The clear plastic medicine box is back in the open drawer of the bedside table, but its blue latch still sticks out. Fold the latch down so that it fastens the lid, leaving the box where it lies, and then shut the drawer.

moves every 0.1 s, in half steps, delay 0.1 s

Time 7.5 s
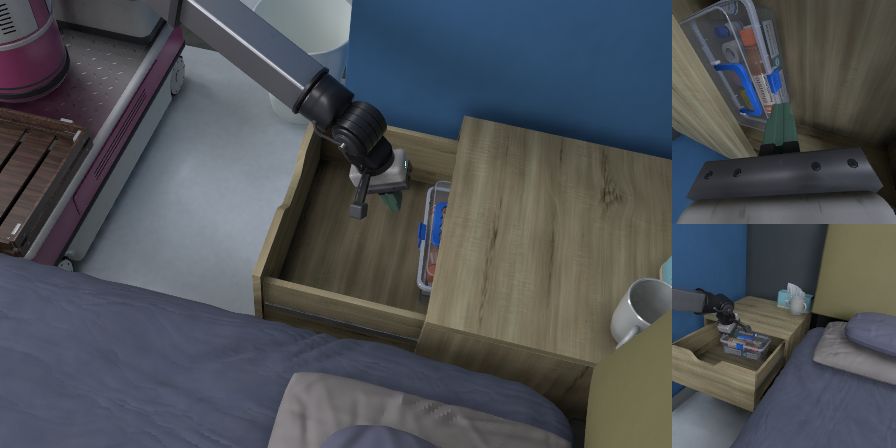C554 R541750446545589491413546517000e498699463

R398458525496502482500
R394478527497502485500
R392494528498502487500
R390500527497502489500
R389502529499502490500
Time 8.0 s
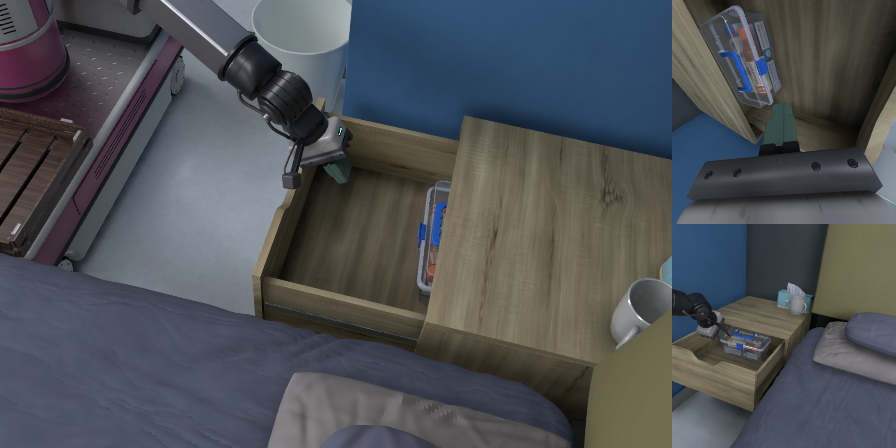C554 R515741452557581487421559517000e468694472

R390504527499502490500
R392510528499502490500
R400520525497502489500
R426546519499502490500
R459570509498502492500
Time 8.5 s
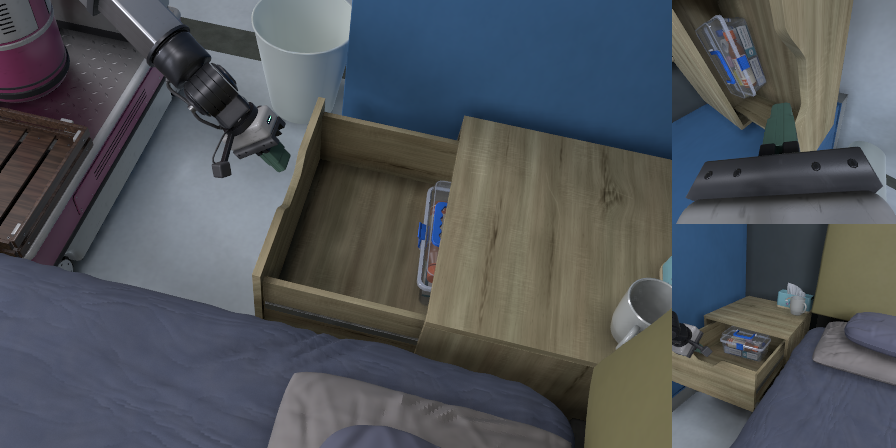C554 R488744459565575485427566517000e438698481

R490584501498502495500
R508584498500502496500
R515570497499500497500
R511554497499500497500
R505528498
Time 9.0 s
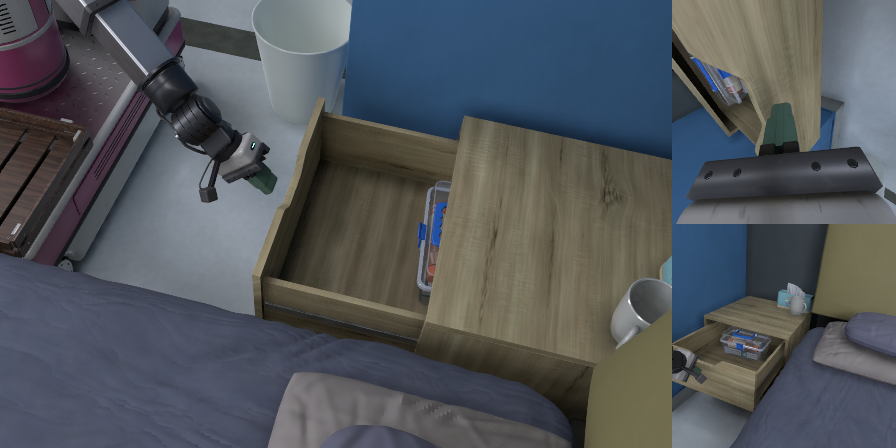C554 R485763460568571483431570517000e434716482

hold
hold
hold
R514496496
R530496491
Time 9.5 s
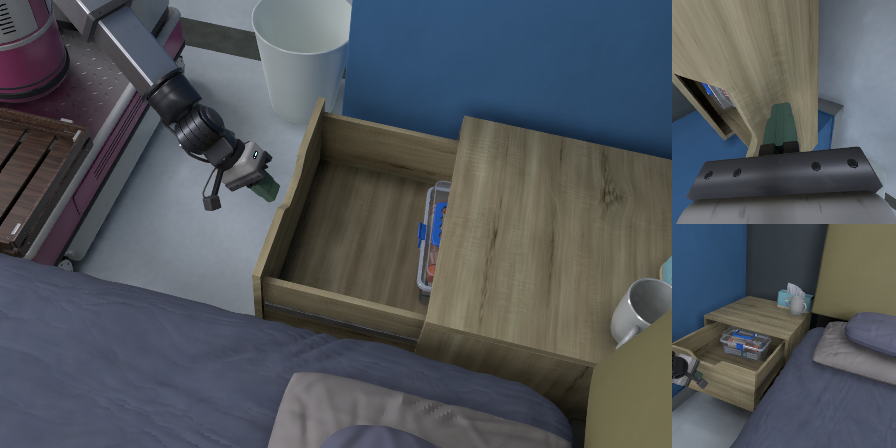C554 R486767460569571483432571517000e435720482

R542498489
R550498488
R566496483
R592496477
R608496472
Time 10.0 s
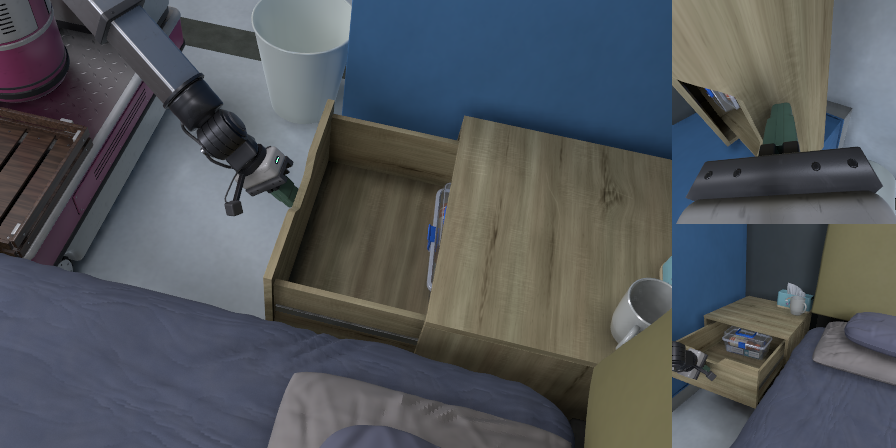C554 R498767457568571483431570517000e445721479

R614496470
R614496470
R614496470
R614498470
R615498469
